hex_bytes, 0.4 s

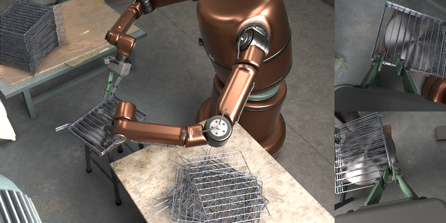R -240 1292 1383, -34 84 -43, -78 0 63, 15. L -211 1289 1102, -34 90 28, 63 -1 78, 37. Camera 1785, 2 71 70, 100 -3 0

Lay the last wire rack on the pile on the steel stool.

800800800800800800E427F48017F7800800800BBF
